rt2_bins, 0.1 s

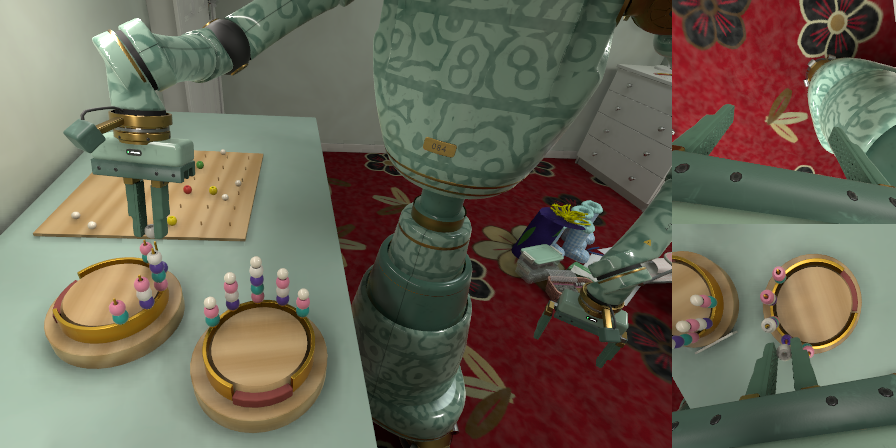R 565 -255 961, 22 12 -97, 48 -88 0, 17. L 88 354 655, -1 1 -100, 0 -100 -1, 110. Base. Camera 803 160 1282, -72 -39 -57, -53 85 8

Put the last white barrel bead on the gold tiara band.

0 128 129 124 128 128 128 255 128 128 128 128 128 128 0 128 128 128
